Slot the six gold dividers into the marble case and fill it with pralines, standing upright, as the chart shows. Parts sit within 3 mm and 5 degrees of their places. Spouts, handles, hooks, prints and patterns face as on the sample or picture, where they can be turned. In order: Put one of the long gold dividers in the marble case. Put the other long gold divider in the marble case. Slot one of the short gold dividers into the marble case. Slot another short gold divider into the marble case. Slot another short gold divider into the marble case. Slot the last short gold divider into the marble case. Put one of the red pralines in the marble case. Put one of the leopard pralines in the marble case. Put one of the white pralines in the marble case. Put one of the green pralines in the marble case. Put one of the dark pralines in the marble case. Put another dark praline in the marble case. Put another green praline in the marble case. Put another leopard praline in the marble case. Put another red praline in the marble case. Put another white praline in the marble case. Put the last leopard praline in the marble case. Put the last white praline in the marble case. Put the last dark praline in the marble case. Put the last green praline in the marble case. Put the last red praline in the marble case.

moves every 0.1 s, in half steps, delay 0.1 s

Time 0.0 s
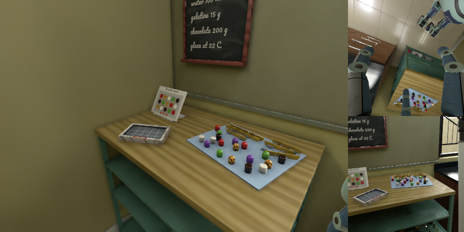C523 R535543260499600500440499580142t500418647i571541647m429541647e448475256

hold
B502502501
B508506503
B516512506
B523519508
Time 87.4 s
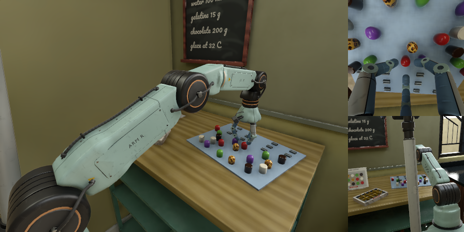C523 R576597418500600500488500599040t500473647i525514646m476514646e509527363

hold
hold
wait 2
R498508497t500506500i496498500m504498500
R497516495
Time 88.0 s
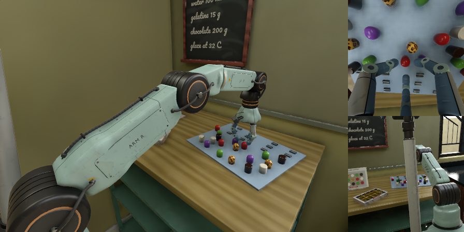C523 R576598418500600500488500599039t500473647i525514646m476514646e509527363

R497518495t500506499i496498500m504498500
R499516498t500506500i496498500m504498500
Rt500505500i496498500m504498500
Rt500505500i496498500m504498500
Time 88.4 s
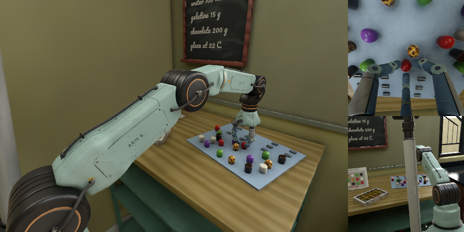C523 R576601417500600500488500599025t500482647i519511646m481511646e508526363

Rt500505500i496498500m504497500
Rt500505500i496498500m504497500
Rt500500499i496498500m500499500
Rt500503498i497498498m504497498
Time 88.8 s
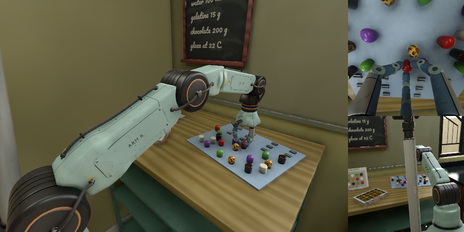C523 R576601417500600500488500599019t500485647i516510647m483510647e508526363

R500498500t500505497i495497497m507496496
R500486500t500505498i497498498m505498497
R498468501t500504499
R491444504500498500500
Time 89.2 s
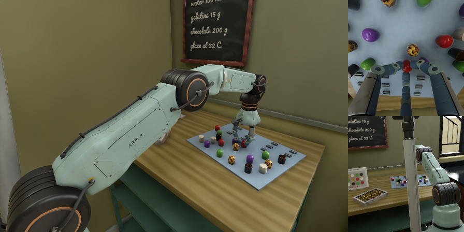C523 R576598417500600500488500599018t500485646i516509646m484510646e508525363

R475426510500496500500m504497499
R446432521500492500500
R418450533500488500500
R406470540500486500500
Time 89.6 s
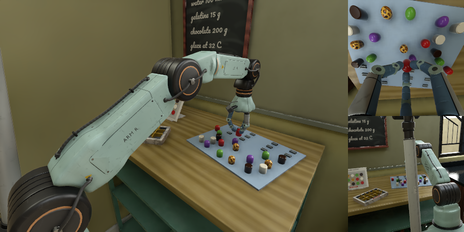C523 R568585420500600500484500599018t500485647i516509646m484510647e503518363

R401482543498484501500
R400490541498484501500
R398496543500484500500
R398498543501484502500t500504498i496498498m505496497
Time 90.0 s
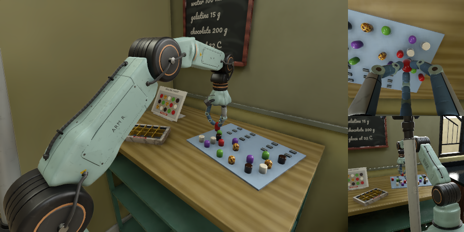C523 R546582429501600500472500596018t500485647i516509646m484510647e491506363

R401498543501486502500
R401500543501484502500i495497498
R401500543500484500500
R401500543498484501500
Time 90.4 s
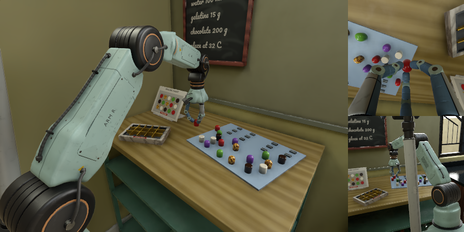C523 R523582438500600500461500592018t500485647i516509646m484509646e480500365

R398500543500484503500
R398500543501484502500
R401500543500484500500
R399500544500484500500
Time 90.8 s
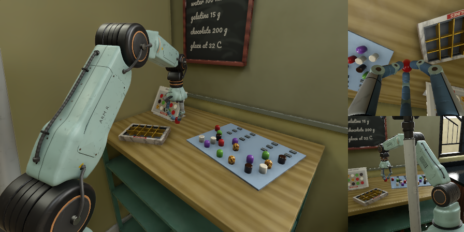C523 R501582447500600500450500587018t500485647i516509646m484509646e472498367

R401500543501486502500
R400500541501486502500
R400500541501484502500
R398504543501484502500
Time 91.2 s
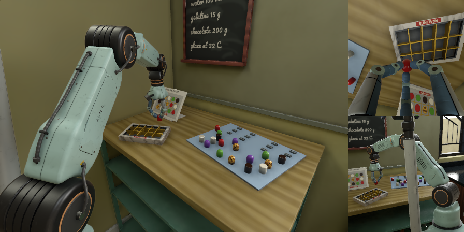C523 R476582457500600500439500580018t500485647i516509646m484509646e461499373

R399506544500484500500
R402514542500484500500
R407522541501486502500
R421540534501488502500
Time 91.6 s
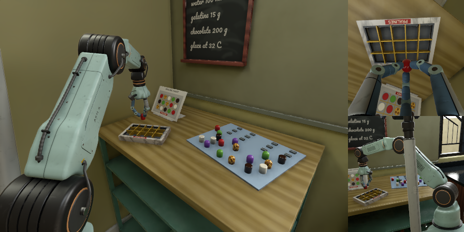C523 R457584465501600500431500573018t500485647i516509646m484509646e454503379

R440556525501490502500
R469556515
R491544504500498500500
R500524500
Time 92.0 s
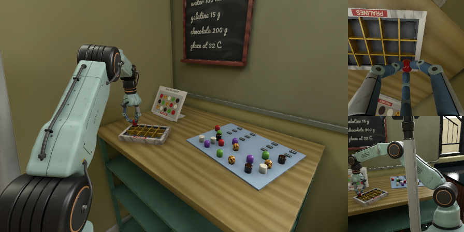C523 R446595470500600500427500569018t500485647i516509646m484509646e449510385

R500512500
R500504500
R502502499
hold
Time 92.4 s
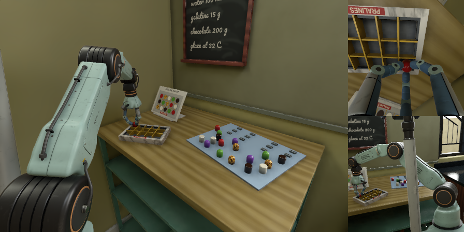C523 R446597470500600500427500569018t500485647i516509646m484509646e449511386

hold
hold
R500506500t500502499i498498499m503498499
R500510500t500499500i499500500m501500500
R502508499t500498500i502501500m498501500
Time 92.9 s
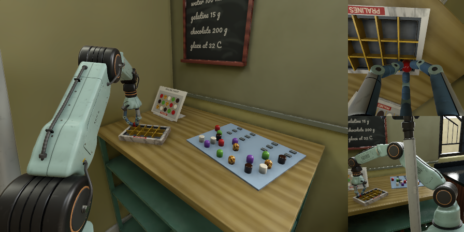C523 R446598470500600500427500569019t500485647i516509646m484509647e449511386

Rt500497500i503502500m497501500
Rt500498500
Rt500497500i500501500m500501500
Ri499499500m501500500
Rt500498500i499499500
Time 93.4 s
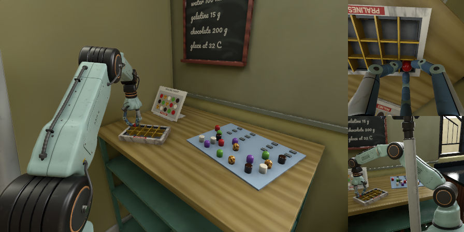C523 R446599469500600500427500569025t500481647i518511646m481511647e449511386

Rm501499500
hold
R500498500t500494500i505503500m495502500
R500486500t500492500i507504500m493504500
R502472499
R517458486
